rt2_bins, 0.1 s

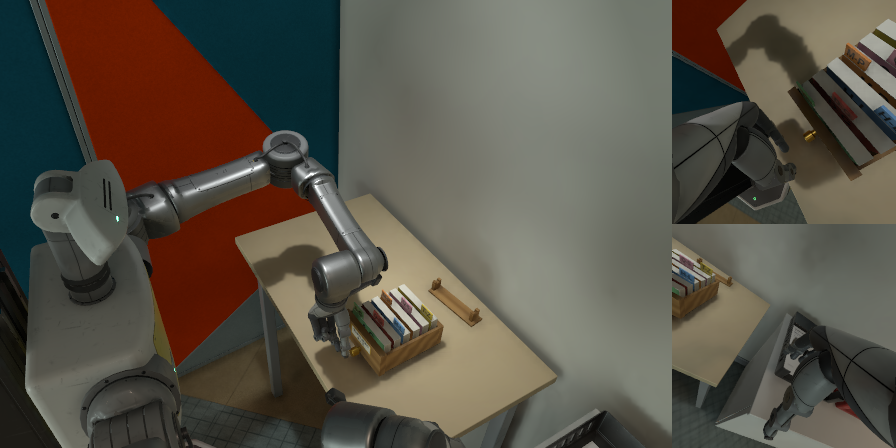R 442 -360 193, 0 0 -100, 100 0 0, 104, tips 9 -10 133, 25 112 135, 7 113 135, -11 113 131. L 469 -22 74, 6 -47 -88, 12 -87 48, 10, tips 15 -30 133, 18 -66 134, 7 -47 79, -11 -44 70. Base. Camera 176 -664 995, 31 71 -63, 92 -39 1

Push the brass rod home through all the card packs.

0 128 128 128 128 128 128 0 128 128 128 128 128 128 128 128 128 128 128 128 133 128 121 128 128 128 237 128 122 127 129 134 126 128 128 126 128 128 126 128 128 128
